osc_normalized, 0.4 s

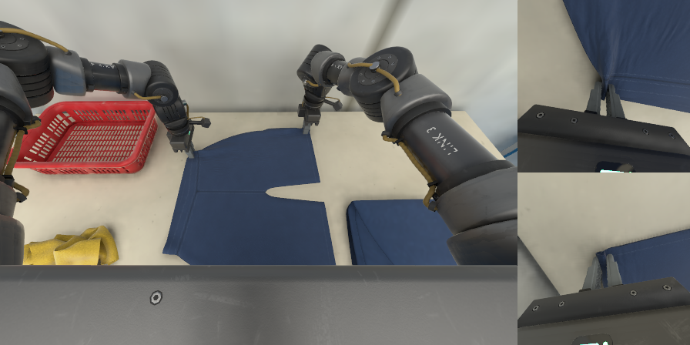R 685 -187 815, 0 0 -100, -100 0 0, 12. L 564 249 815, 0 0 -100, -100 0 0, 11. Base. Head 0 58. Camera 118 0 1391, 53 0 -85, 0 -100 0

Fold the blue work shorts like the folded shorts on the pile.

[-0.004, 0.000, 0.002, 0.000, -0.002, 0.013, 0.90, -0.003, 0.000, 0.001, 0.010, -0.001, -0.001, 0.89, 0.000, 0.000, 0.000, 0.000, 0.000]
